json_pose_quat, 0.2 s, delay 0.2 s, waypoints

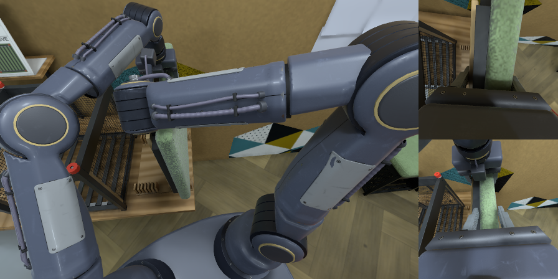R 442 -62 519, 73 -23 -65, -28 -96 3, 44. L 596 -91 459, 25 -9 -96, -28 -96 2, 76. Base. Camera 41 -29 881, 53 -22 -82, -38 -92 0
{"right": {"position": [0.442, -0.062, 0.519], "rotation": [0.070, 0.899, -0.121, 0.415], "gripper": 0.044}, "left": {"position": [0.596, -0.091, 0.459], "rotation": [0.029, 0.981, -0.138, 0.134], "gripper": 0.076}, "base": [0.000, 0.000, 0.000]}

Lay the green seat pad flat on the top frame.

{"right": {"position": [0.415, -0.005, 0.574], "rotation": [0.145, 0.887, -0.008, 0.439], "gripper": 0.029}, "left": {"position": [0.574, -0.025, 0.524], "rotation": [0.132, 0.977, -0.052, 0.159], "gripper": 0.061}, "base": [0.000, 0.001, 0.001]}
